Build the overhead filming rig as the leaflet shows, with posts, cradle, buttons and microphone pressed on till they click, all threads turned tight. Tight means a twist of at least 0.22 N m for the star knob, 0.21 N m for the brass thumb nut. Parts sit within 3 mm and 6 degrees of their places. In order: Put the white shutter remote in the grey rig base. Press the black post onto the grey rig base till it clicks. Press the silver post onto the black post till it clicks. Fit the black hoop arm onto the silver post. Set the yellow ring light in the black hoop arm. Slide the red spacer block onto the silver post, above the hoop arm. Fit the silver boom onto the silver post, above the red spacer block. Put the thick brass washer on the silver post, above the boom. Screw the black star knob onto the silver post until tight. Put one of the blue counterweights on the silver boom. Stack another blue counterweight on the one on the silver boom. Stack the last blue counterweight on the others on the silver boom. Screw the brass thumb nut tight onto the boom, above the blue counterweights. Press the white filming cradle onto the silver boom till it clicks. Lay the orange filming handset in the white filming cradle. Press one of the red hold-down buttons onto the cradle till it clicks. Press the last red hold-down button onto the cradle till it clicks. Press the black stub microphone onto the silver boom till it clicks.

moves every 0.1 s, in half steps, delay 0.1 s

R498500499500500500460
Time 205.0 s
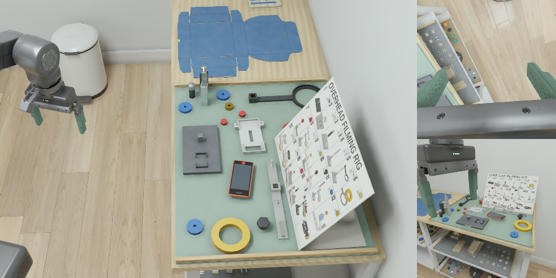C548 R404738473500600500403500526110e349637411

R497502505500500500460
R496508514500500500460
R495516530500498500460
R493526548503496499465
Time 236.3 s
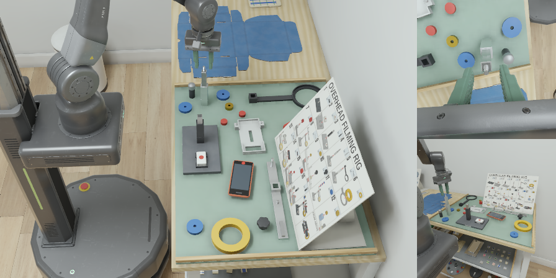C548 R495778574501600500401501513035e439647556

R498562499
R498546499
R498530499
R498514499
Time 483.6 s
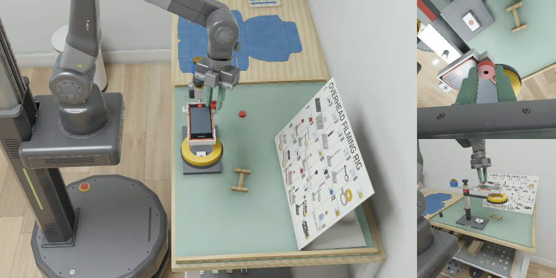C548 R501749501490598482588500453022e432641529

hold
R498488499
R498478499
R501468503
R508468510500498500500
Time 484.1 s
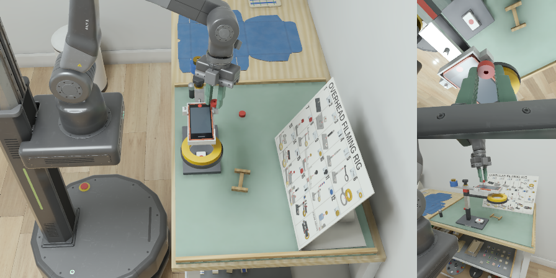C548 R501747501490598482588500453022e431641529

R525496531500496500500
R545530551500492500500
R555550558500486500500
R555560555500482500500
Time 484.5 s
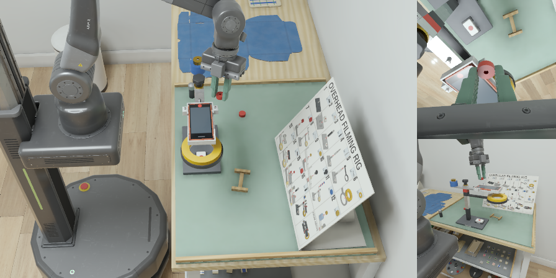C548 R507746507491598481590500456022e435642531

R548568551501480498500
R544574546501478498500
R539580542501478498500
R537582538501480498500
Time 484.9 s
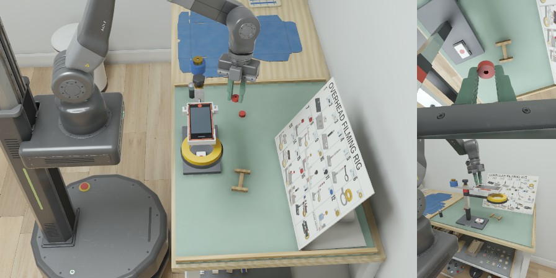C548 R519761518494598480595500470022e449648536

R534584536501480498500
R531586532500478500500
R530586531500478500500
R530588531501480498500
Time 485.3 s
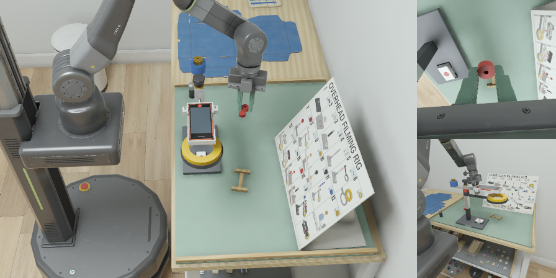C548 R527780526497598479599500485022e464658542

R526588529501480498500
R524588525501482498500
R515584517501488498500
R506578509500492500500
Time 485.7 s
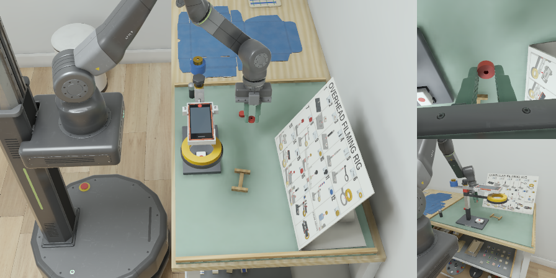C548 R533800533500598479600500500022e477670548

R502560504
R500542500
R498528499
R498520499
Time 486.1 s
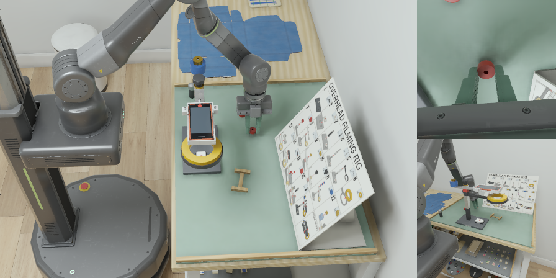C548 R535815534500598479600500504022e484680550

R498512499
hold
hold
R498502499501500498518
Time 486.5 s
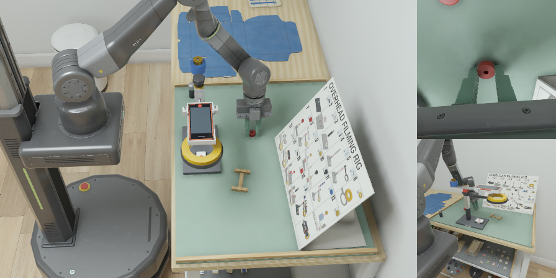C548 R535817534501598479600500504022e486682551

hold
R498504499500500500500
hold
R498500499
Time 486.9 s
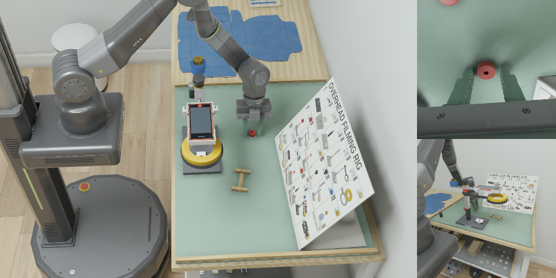C548 R535817534501598479600500504040e486682551

hold
R498498499496500499500
R498496499488500500500
R498494499481500500500
